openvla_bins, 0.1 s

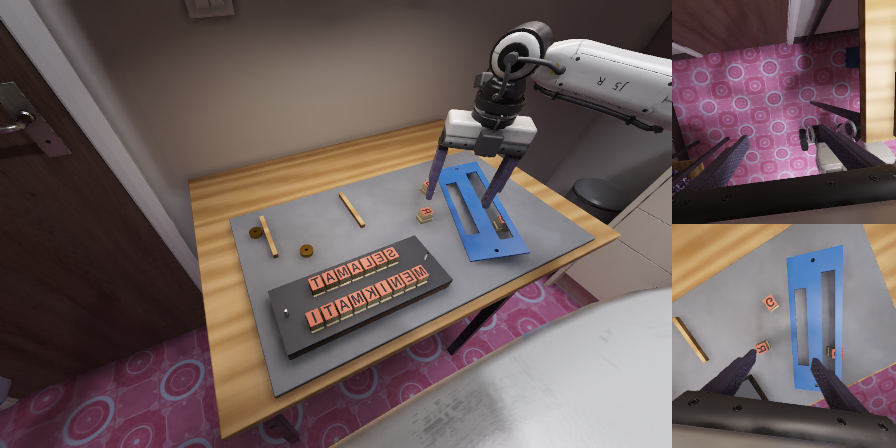R 251 -57 554, 0 68 73, 97 17 -16, 100. L -418 194 258, 0 68 73, 90 -31 29, 128. Base. Head -25 47. Camera 461, 0 -68 -73

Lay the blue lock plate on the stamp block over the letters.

128 128 128 128 128 128 240 128 128 128 128 128 128 255 128 128 128 128 128
